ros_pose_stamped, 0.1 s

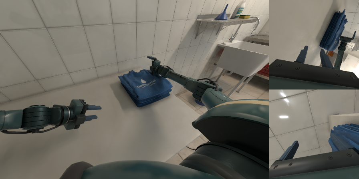R 727 -505 935, 99 1 -10, -10 1 -99, 109. L 441 -10 914, 26 -72 -64, 21 -61 77, 41. Base. Head -28 40. Camera 104 -39 1297, 68 -36 -64, -47 -88 0
right_pose: {position: {x: 0.7266, y: -0.5052, z: 0.9349}, orientation: {x: -0.526, y: 0.523, z: -0.469, w: 0.479}}
right_gripper: {position: 0.1088}
left_pose: {position: {x: 0.4413, y: -0.0100, z: 0.9144}, orientation: {x: 0.893, y: 0.153, z: 0.073, w: 0.417}}
left_gripper: {position: 0.0413}
base: {forward: 0.0000, left: 0.0000, turn_left: 0.000}
head: {pan: -0.489, tilt: 0.698}

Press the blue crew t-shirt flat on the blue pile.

right_pose: {position: {x: 0.7266, y: -0.5052, z: 0.9350}, orientation: {x: -0.527, y: 0.525, z: -0.468, w: 0.477}}
right_gripper: {position: 0.1098}
left_pose: {position: {x: 0.4419, y: -0.0103, z: 0.9141}, orientation: {x: 0.893, y: 0.154, z: 0.072, w: 0.417}}
base: {forward: -0.0001, left: 0.0001, turn_left: 0.000}
